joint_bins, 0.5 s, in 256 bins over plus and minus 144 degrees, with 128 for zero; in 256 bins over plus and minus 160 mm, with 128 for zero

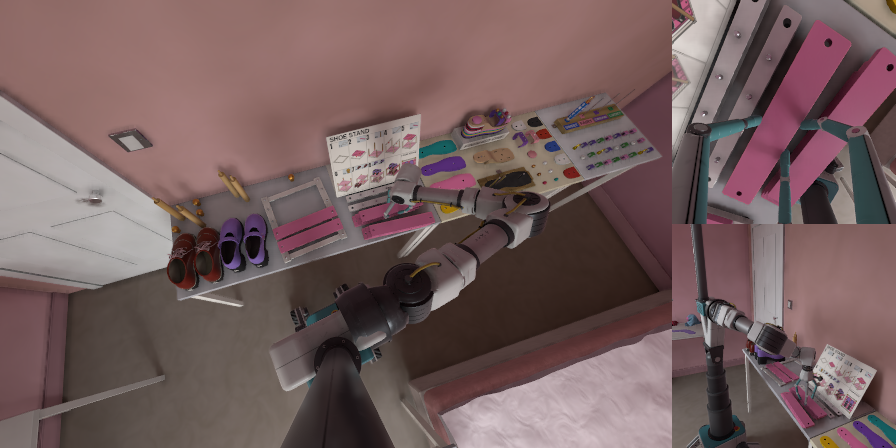R joints 67 88 -100 121 70 -61 -133, 366 -479 40, 0 0 -100, -99 16 0, 59, tips 0 -44 200, 27 17 198, -27 18 199. Torso joints 409. Base. Camera 36 -37 1148, 32 -15 -93, -44 -90 0

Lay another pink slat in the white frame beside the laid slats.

131 120 128 131 127 122 137 64 128 130 127 126 125 127 130 126 128 128 128 128 128
